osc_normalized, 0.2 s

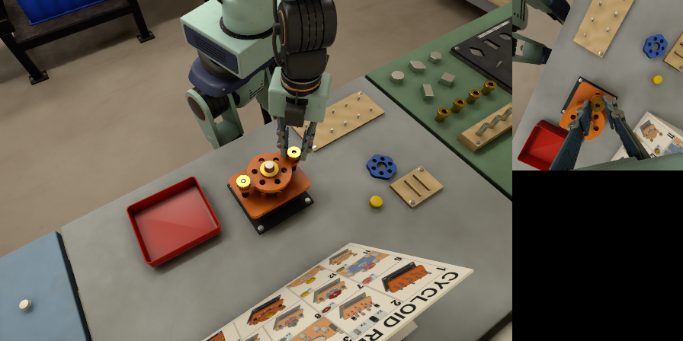R 337 -190 137, 1 0 -100, 87 49 0, 27. Base. Camera 566 -515 682, -39 36 -85, 73 69 -4

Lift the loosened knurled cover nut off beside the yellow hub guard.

[0.000, 0.000, 0.000, 0.001, 0.002, 0.008, 0.99, 0.000, 0.000, 0.000]
